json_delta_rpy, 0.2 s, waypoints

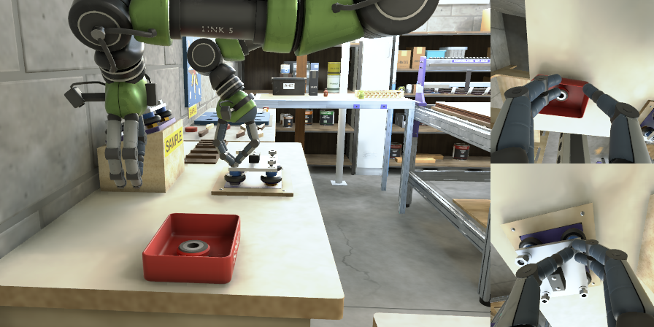R 547 7 70, 1 0 -100, 98 19 2, 0, tips 0 -7 141, 12 9 144, -12 10 145. L 561 366 126, 0 0 -100, 38 -93 0, 32, tips 0 25 145, 12 -25 146, -12 -25 147. Base. Camera 176 871 291, 36 -90 -24, -93 -37 0

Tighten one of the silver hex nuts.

{"right": {"position": {"x": -1.0, "y": -0.6, "z": -5.5}, "rotation": {"roll": -0.1, "pitch": 1.0, "yaw": -19.7}, "thumb": {"thumb_x": 0.0, "thumb_y": 18.4, "thumb_z": -10.5}, "index": {"index_x": 0.0, "index_y": -16.7, "index_z": -8.7}, "middle": {"middle_x": 0.0, "middle_y": -19.0, "middle_z": -9.9}}, "left": {"position": {"x": 0.6, "y": 0.3, "z": -0.1}, "rotation": {"roll": 0.3, "pitch": 0.0, "yaw": -0.1}, "thumb": {"thumb_x": 0.0, "thumb_y": 0.1, "thumb_z": 0.0}, "index": {"index_x": 0.0, "index_y": -0.4, "index_z": -0.1}, "middle": {"middle_x": 0.0, "middle_y": -0.7, "middle_z": -0.1}}, "base": {"forward": 0.3, "left": -0.2, "turn_left": 0.0}}
